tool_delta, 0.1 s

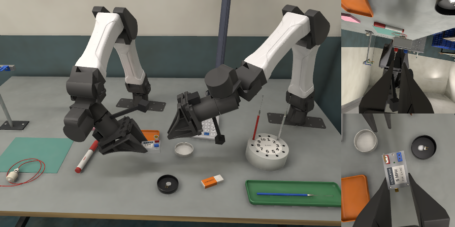R -79 500 569, 54 84 -4, -4 -2 -100, 34. L -1 464 571, -92 40 1, -1 -1 -100, 15. Camera 589, -1 57 82, 100 1 0

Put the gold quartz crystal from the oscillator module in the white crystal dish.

R500500500500500500490 L506494515497493495500
